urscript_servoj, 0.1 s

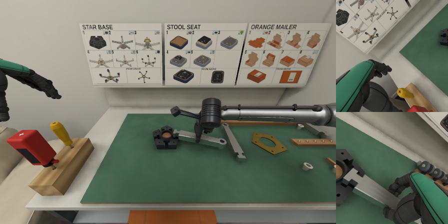R joints 119 44 -109 115 60 -78 95, 544 -130 72, 0 0 -100, 95 -31 -1, 24, tips 15 28 124, 24 67 126, 6 67 125, -10 42 56, -22 42 51. L joints 135 88 -87 113 96 -86 16, 458 363 285, 0 -1 -100, -98 20 0, 96, tips 15 12 123, 21 -106 124, 4 -106 125, -13 -107 122, -28 -104 102. Torso joints 169. Base. Head 0 20. Camera 194 0 431, 84 0 -54, 0 -100 0
servoj([2.0725, 0.7622, -1.9066, 2.0128, 1.0397, -1.3670, 1.6559]) # right
rq_move(191) # right
set_thumb([0.015, 0.028, 0.124]) # right
set_index([0.024, 0.067, 0.126]) # right
set_middle([0.006, 0.067, 0.125]) # right
set_ring([-0.010, 0.042, 0.056]) # right
set_little([-0.022, 0.042, 0.051]) # right
servoj([2.3543, 1.5369, -1.5160, 1.9741, 1.6754, -1.5025, 0.2790]) # left
rq_move(0) # left
set_thumb([0.015, 0.012, 0.123]) # left
set_index([0.021, -0.106, 0.124]) # left
set_middle([0.004, -0.106, 0.125]) # left
set_ring([-0.013, -0.107, 0.122]) # left
set_little([-0.028, -0.104, 0.102]) # left
set_torso([0.169])
set_base([0.000, 0.000, 0.0000])
set_head([0.0015, 0.3519])

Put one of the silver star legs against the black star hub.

servoj([2.0565, 0.7695, -1.9076, 2.0170, 1.0263, -1.3495, 1.6685]) # right
rq_move(229) # right
set_thumb([0.017, 0.050, 0.117]) # right
set_index([0.022, 0.055, 0.122]) # right
set_middle([0.006, 0.055, 0.121]) # right
set_ring([-0.011, 0.042, 0.056]) # right
set_little([-0.021, 0.041, 0.051]) # right
set_base([0.000, 0.000, 0.0003])
